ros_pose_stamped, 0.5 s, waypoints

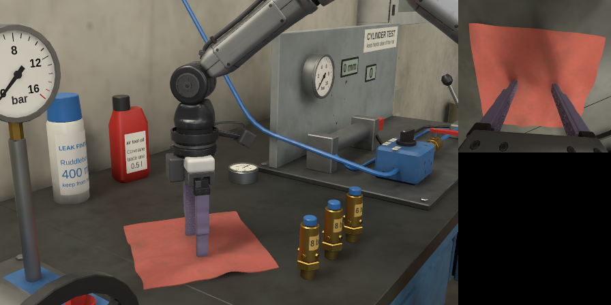R 433 204 13, 0 0 -100, -82 58 0, 63. Camera -49 746 361, 59 -76 -28, -79 -61 0
pose: {position: {x: 0.4327, y: 0.2038, z: 0.0134}, orientation: {x: -0.459, y: 0.888, z: 0.000, w: 0.002}}
gripper: {position: 0.0633}

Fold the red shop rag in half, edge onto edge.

pose: {position: {x: 0.4259, y: 0.2071, z: 0.0104}, orientation: {x: -0.440, y: 0.898, z: 0.000, w: 0.000}}
gripper: {position: 0.0532}
